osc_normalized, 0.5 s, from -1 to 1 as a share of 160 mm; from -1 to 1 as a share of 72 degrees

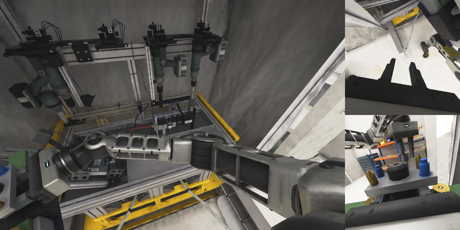R 321 276 956, -37 93 -3, 93 37 -1, 53. L 292 436 977, -1 0 -100, -62 -79 1, 36. Base. Head -20 40. Camera 122 -28 1255, 72 -26 -65, -34 -94 0

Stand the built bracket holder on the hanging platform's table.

[0.406, -0.399, -0.020, -0.005, -0.001, -0.249, 0.21, 0.000, 0.000, 0.000, 0.000, 0.000, 0.000, 0.35, 0.002, 0.000, 0.000, 0.000, 0.000]
